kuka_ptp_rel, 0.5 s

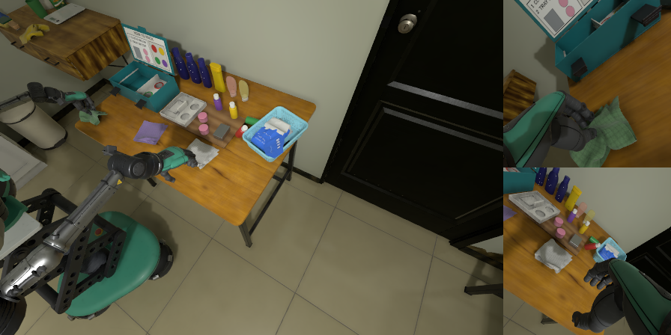R joints 76 115 -68 121 91 -46 12, 423 -464 904, 1 0 -100, 100 0 1, 55, tips 15 11 124, 21 81 125, 4 82 125, -12 82 122, -27 85 109. L joints 35 55 -34 113 34 -67 42, 541 260 747, 0 2 -100, -100 -1 0, 1, tips 17 -38 124, 26 -53 125, 5 -54 126, -12 -48 122, -28 -49 110. Torso joints 172. Base. Camera 230 -888 1528, 42 30 -86, 48 -87 -7

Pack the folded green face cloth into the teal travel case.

R: GRIP(55.6)
L: PTP_REL {A1 1.80, A2 0.73, A3 1.41, A4 1.78, A5 2.42, A6 -3.09, A7 -0.53}
L: GRIP(0.0)
